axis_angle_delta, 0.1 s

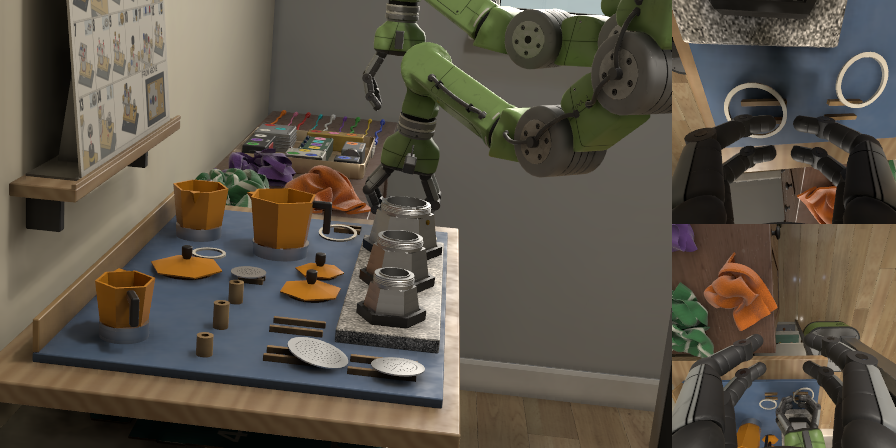R 418 -432 1021, 0 1 -100, -100 -1 0, 45, tips 19 -30 147, 18 31 146, -18 30 147, -18 -30 146. L 386 -183 869, 11 -12 -99, 99 0 11, 16, tips 18 16 131, 18 -16 130, -18 -16 130, -18 16 130. Base. Camera 340 1568 1329, 8 -96 -26, -99 -10 8

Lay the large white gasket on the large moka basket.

right position: 0.0 0.0 0.0; index: 0.0 0.0 0.0; middle: 0.0 0.0 0.0; ring: 0.0 0.0 0.0
left position: 0.1 -0.1 -0.9; gripper: 1.7; thumb: 0.0 0.0 0.0; index: 0.0 0.0 0.0; middle: 0.0 0.0 0.0; ring: 0.0 0.1 0.0
base: 0.0 0.0 0.0
